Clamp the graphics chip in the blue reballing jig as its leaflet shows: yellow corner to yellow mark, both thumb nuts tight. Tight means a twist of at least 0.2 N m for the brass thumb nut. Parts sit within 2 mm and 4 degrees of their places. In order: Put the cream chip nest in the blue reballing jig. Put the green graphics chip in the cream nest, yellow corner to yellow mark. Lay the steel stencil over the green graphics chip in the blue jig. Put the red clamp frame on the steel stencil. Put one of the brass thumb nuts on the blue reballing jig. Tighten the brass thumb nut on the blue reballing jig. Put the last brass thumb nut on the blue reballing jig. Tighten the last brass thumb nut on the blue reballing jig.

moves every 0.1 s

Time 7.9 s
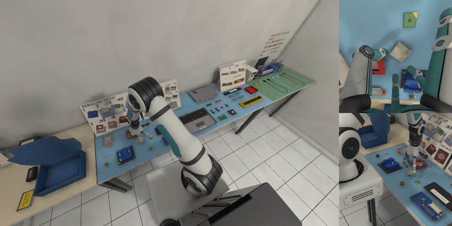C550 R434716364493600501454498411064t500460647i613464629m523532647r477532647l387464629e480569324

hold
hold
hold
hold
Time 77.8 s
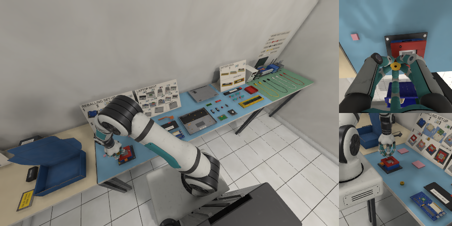C550 R404713327500600500583500445021t500482646i517494646m511515646r489515646l483495645e464571302

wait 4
R501499499
R501500499i490506494l509502496
R502501500
R502501500
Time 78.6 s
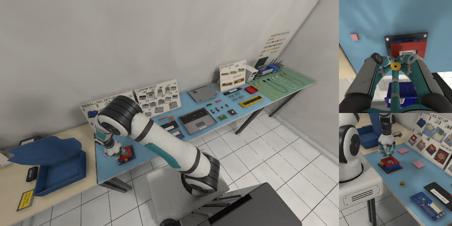C550 R404713327500600500583500445021t500482646i517494646m510515646r489515646l483495645e464571303

R501501499
R501502499
R501503500
R501503500
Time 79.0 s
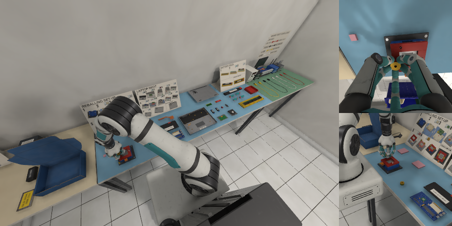C550 R404715327500600500583500445021t500482646i517495646m510515646r489515646l483494645e463572303

R501503500
R502502499
hold
hold
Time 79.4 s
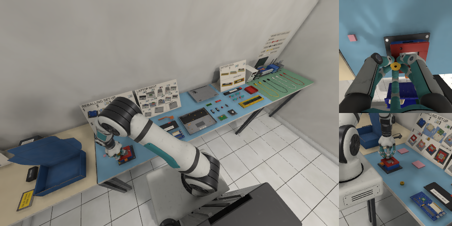C550 R404716327500600500583500445021t500482646i517495646m510515646r488515646l483494646e463573303

R501499500500508500500
R501499500500517500500
R501499500500527500500
R501499500500537500500
